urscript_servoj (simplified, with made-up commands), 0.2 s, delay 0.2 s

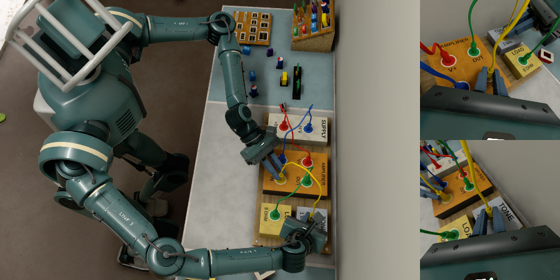R joints 74 38 -82 52 -48 57 -76, 641 -199 871, 28 74 -61, 94 -35 1, 14. L joints 79 21 -98 97 -147 43 61, 547 -69 874, 62 -51 -59, -65 -76 -1, 14. Torso joints 335. Base. Camera 482 -697 2070, -11 51 -85, 99 12 -5
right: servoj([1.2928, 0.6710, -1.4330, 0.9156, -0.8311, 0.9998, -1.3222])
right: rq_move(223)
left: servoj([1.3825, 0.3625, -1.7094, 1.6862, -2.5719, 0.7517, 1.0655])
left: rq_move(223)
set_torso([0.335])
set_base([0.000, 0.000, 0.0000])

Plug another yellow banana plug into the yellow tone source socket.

right: servoj([1.2772, 0.6200, -1.4629, 0.8332, -0.8583, 1.0264, -1.3360])
right: rq_move(255)
left: servoj([1.3743, 0.3330, -1.7480, 1.6226, -2.4883, 0.7323, 1.0192])
left: rq_move(255)
set_torso([0.332])
